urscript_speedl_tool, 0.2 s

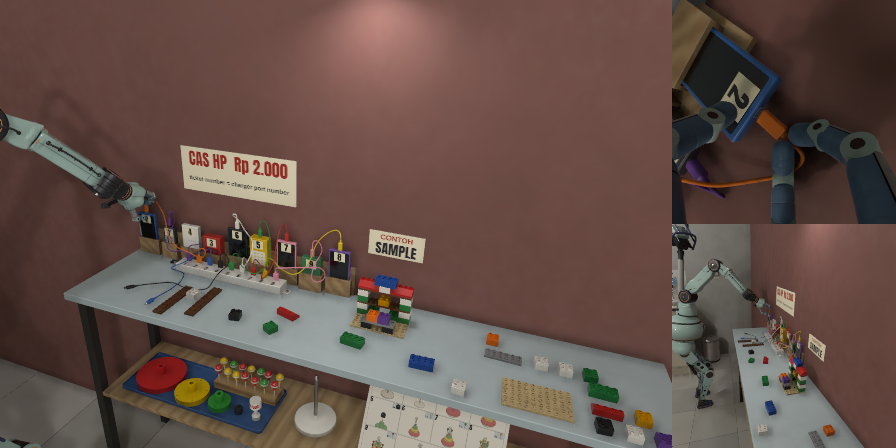R -651 634 1603, 12 57 81, 9 -82 56, 29, tips 0 -51 146, 12 6 144, -4 1 139. Base. Camera 829, 1 39 92, 100 -4 0

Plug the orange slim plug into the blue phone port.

speedl(in_tool([-0.006, -0.006, 0.003, 0.00, 0.13, -0.04]), a=5)
rq_move(208)
set_thumb([0.000, 0.000, 0.000])
set_index([0.000, 0.000, 0.000])
set_middle([0.000, 0.000, 0.000])
set_base([0.000, 0.000, 0.00])
